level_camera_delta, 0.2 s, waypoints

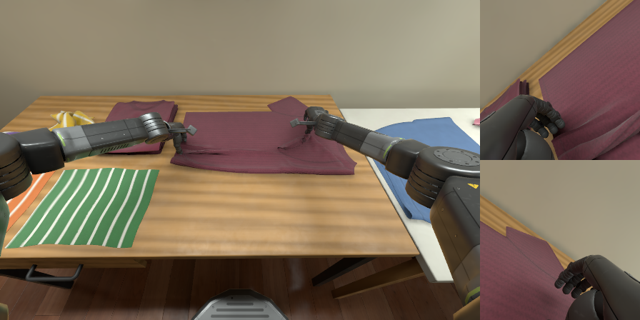R 283 534 647, 5 92 40, 11 -40 91, 45, tips 15 17 125, 21 77 125, 4 77 125, -12 77 122, -28 79 109. L -226 544 537, 0 100 8, -1 8 -100, 45, tips 15 -16 125, 21 -77 125, 4 -77 125, -12 -77 121, -27 -79 109. Base. Head 0 46. Camera 1374, 0 76 65, 100 0 0

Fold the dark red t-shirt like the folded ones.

R500500520502500500500t500499500i500501500m500500500r500500500l500500500 L500495520508500500501t500501500i500500500m500501500r499501500l500500500 B500499500 E499500
